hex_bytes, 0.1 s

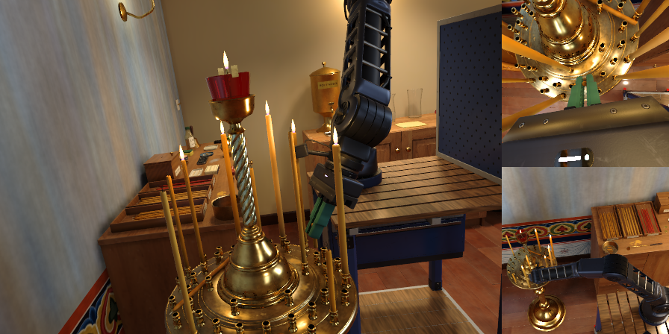R 80 309 604, -49 86 -10, -21 0 98, 7. Camera 478, -4 27 96, 99 14 0

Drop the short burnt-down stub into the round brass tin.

7C586178F83D7E7823FEE
